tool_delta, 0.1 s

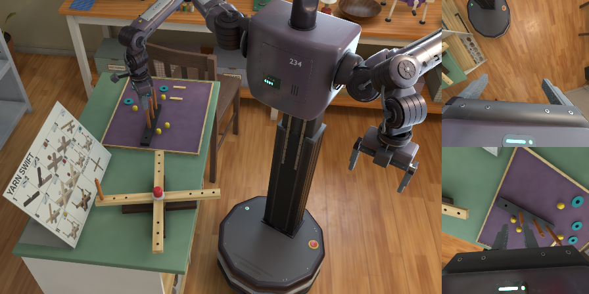R -283 1090 1271, 0 100 0, -45 0 89, 28. L 380 793 670, 0 100 0, 83 0 -56, 110. Base. Camera 2084, 1 72 69, 100 -1 0

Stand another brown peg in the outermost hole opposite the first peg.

R488514508500500505500 L500500500500500500500 B500500500
